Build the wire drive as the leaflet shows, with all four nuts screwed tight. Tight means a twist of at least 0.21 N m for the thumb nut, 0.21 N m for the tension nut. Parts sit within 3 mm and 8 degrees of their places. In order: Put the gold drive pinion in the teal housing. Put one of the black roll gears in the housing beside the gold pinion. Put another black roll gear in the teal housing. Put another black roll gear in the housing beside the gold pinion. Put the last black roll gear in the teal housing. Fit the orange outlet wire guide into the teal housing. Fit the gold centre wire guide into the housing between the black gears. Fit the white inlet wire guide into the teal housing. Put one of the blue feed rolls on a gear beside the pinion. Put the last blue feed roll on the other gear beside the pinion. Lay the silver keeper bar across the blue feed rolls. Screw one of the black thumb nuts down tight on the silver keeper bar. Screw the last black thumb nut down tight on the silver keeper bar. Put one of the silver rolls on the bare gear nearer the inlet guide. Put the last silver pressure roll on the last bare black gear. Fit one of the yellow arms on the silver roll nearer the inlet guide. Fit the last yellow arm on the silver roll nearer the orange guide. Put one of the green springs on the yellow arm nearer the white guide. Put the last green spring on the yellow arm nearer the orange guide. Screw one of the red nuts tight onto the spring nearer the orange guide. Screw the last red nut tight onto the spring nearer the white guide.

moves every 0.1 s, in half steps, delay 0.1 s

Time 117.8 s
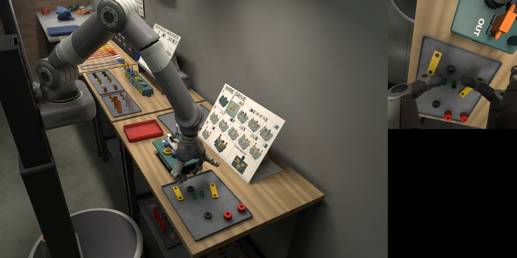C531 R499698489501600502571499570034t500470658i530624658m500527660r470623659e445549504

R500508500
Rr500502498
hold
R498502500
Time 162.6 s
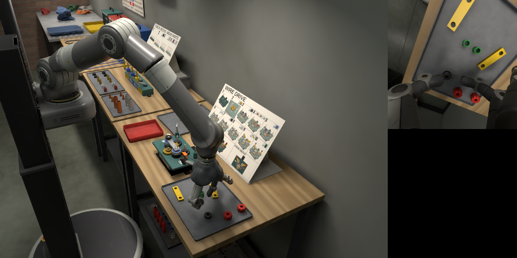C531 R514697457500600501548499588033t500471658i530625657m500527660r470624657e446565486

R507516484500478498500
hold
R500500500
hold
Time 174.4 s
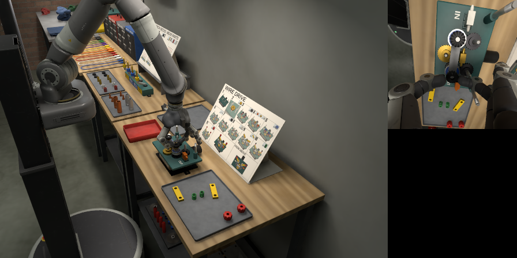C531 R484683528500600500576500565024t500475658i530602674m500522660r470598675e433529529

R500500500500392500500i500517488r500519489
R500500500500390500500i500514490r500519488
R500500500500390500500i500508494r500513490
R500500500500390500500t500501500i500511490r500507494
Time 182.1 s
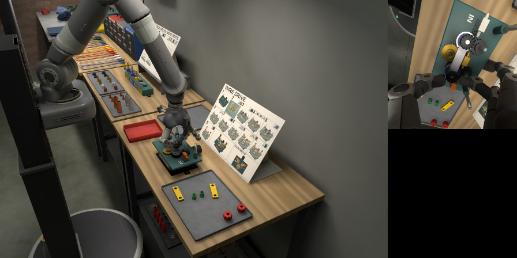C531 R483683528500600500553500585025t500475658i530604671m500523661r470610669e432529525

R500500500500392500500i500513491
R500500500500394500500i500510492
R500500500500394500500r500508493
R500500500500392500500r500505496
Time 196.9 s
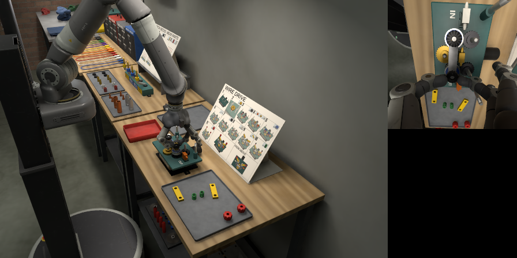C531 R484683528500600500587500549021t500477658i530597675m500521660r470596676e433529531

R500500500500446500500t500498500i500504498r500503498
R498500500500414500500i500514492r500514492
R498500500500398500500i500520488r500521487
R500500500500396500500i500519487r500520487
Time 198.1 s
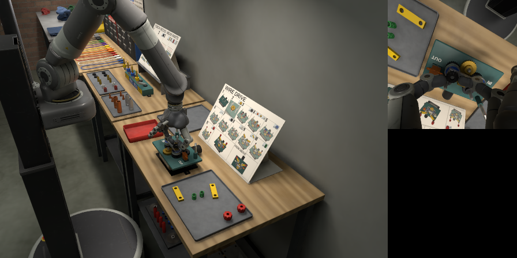C531 R483683528500600500418500557024t500475658i530625657m500522660r470624657e432532510

R500500500500498500500
hold
R500500500500502500500t500504500m500496500
R500500500500506500500t500502500i500499501m500497499r500499501
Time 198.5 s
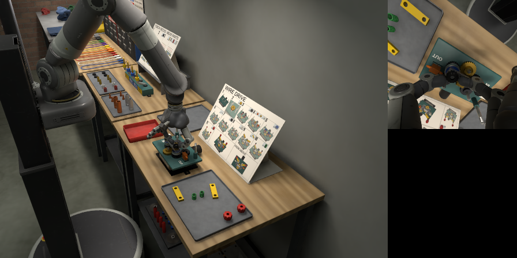C531 R484683528500600500417500556023t500476658i530625657m500522660r470625657e432532509

R500500500500508500500t500506497i500494505m500490495r500495505
R500500500500514500500t500500499i500500501m500498499r500500501
R500500500500524500500t500504498i500497503m500492497r500496503
R500500500500556500500t500508496i500493506m500486493r500496504
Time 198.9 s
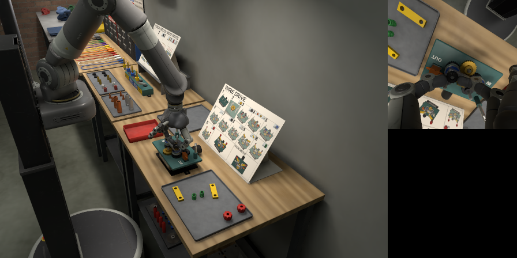C531 R483684528500600500424500565020t500477657i530623659m500520660r470622659e432532511

R500500500500586500500t500509495i500492506m500484492r500492506
R500500500500600500500t500510495i500492506r500493505
R500500500500604500500t500509496i500492506m500485493r500492506
R500500500500604500500i500492505r500492505
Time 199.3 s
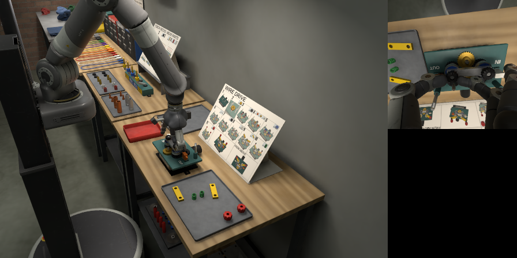C531 R484684528500600500487500599020t500477658i530613666m500520660r470612667e432530518

R500500500500602500500i500492505m500486493r500493505
R500500500500602500500t500508496i500493504r500496502
R500500500500602500500i500492504m500487494r500496502
R500500500500602500500t500507496i500493504m500488494r500498501
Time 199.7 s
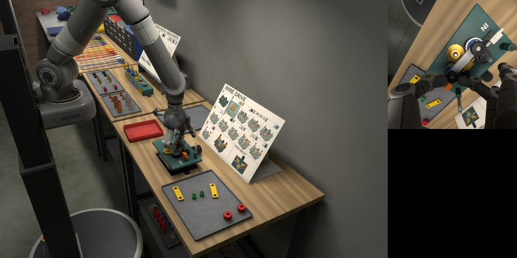C531 R484684528500600500561500579020t500477658i530603672m500520660r470605672e433529526

R500500500500594500500i500494503r500496502
R500500500500558500500t500507497i500495502r500496502
Rm500489495
R498500500500502500500i500497501r500496502
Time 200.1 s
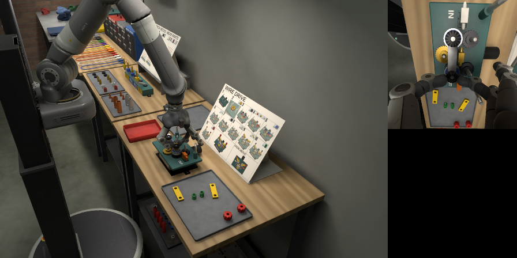C531 R484684528500600500590500543020t500477658i530596676m500520660r470601674e433529531

hold
Rt500505498m500492496
R500500500500496500500t500501499i500501500m500497499r500501500
R500500500500492500500t500499500m500501500r500502499
R500500500500486500500t500497500m500502500
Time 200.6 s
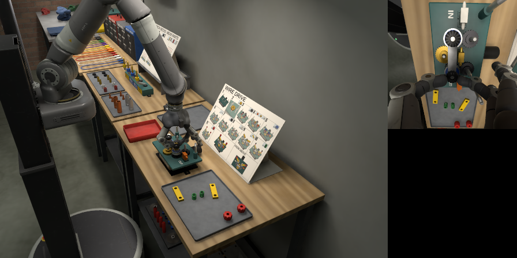C531 R484684528500600500589500545020t500477658i530596676m500520660r470599675e433529531

R500500500500476500500
R500500500500446500500t500498500i500510494m500502500r500510494
R500500500500414500500i500517490r500515490
R500500500500402500500i500517490r500519487
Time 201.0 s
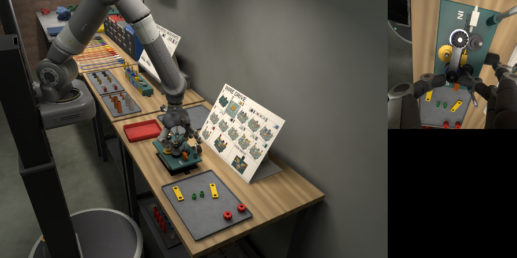C531 R484684529500600500570500571024t500475658i530601673m500522660r470605672e433529526

R500500500500400500500i500515490r500515489
R500500500500400500500i500512491r500510492
R500500500500400500500i500510492
R500500500500402500500r500503497
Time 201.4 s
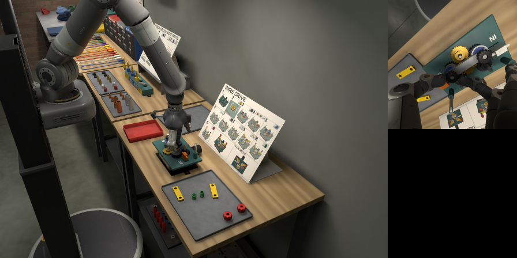C531 R483684529500600500501500600025t500475658i530620661m500523660r470622659e433530518

R500500500500402500500
R500500500500400500500
R500500500500408500500t500501500
R500500500500444500500
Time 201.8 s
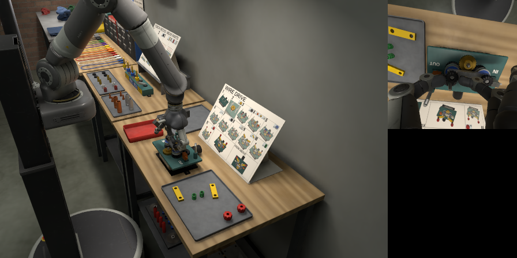C531 R483684528500600500431500573025t500475658i530624657m500523660r470624657e432532511

R500500500
hold
hold
R500500500500504500500m500499499
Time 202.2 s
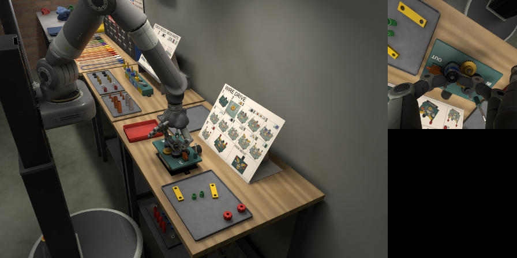C531 R483684528500600500420500561024t500475658i530624657m500523660r470624657e432532510

R500500500500508500500t500504499i500498502m500493497r500497503
R500500500500514500500t500503500i500501499m500496500r500501500
R500500500500524500500t500503499i500499501m500495498r500499501
R500500500500554500500t500507496i500495504m500488494r500495504
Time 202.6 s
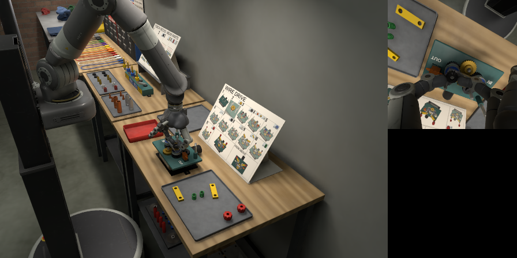C531 R483684528500600500426500567021t500477658i530624658m500521660r470625657e432532511

R500500500500584500500t500510494i500493506m500483490r500492507
R500500500500598500500i500492506m500483491r500492506
R500500500500600500500t500511495i500492506r500494504
R500500500500600500500t500510495i500492506r500495504
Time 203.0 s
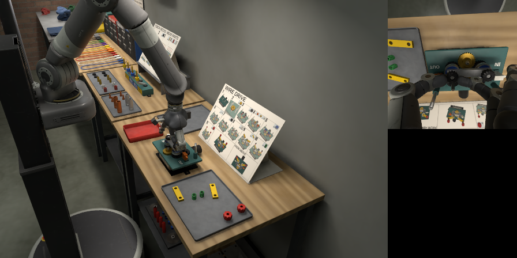C531 R483684528500600500471500596020t500477658i530618663m500521660r470615665e432531516

R500500500500600500500i500492505m500484492r500492505
R500500500500600500500t500509495i500492505m500485492r500492505
R500500500500598500500t500509496i500492505m500485493r500495503
R500500500500598500500i500492505r500496502
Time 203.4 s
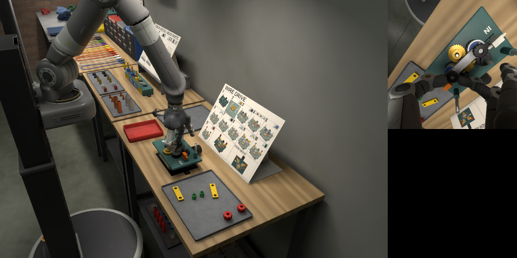C531 R484684528500600500555500584020t500477658i530607670m500521660r470605672e433530526

R500500500500592500500t500508496i500492504m500486493r500496502
R500500500500558500500i500495502
Ri500497501m500487493r500496502
Ri500496502
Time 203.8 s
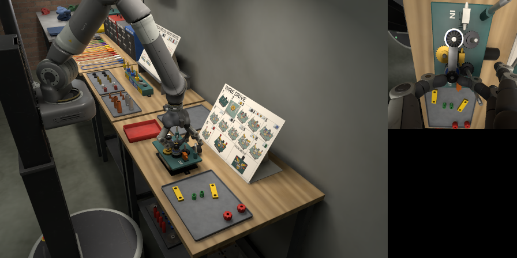C531 R484684528500600500590500543020t500477658i530598675m500521660r470601674e434529530

Rt500507496r500497501
Rt500506497i500498501m500490495
R500500500500496500500t500502499i500501499m500497499r500501500
R500500500500492500500t500499500i500503499m500501500r500502499
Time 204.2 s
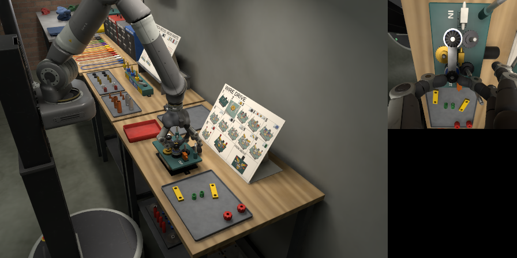C531 R484684528500600500590500544020t500477658i530595676m500521660r470598675e433529530

R500500500500486500500t500498500m500502500
R500500500500476500500t500498500
R500500500500448500500i500507496r500508496
R498500500500418500500i500514491r500515491
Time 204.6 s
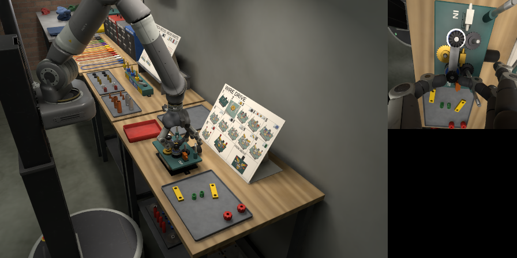C531 R484684528500600500581500558023t500476658i530598675m500522660r470600674e433529528

R498500500500404500500i500516490r500516490
R500500500500404500500i500516489r500514490
R502500500500404500500i500513491r500511491
R502500500500404500500i500509492r500508493
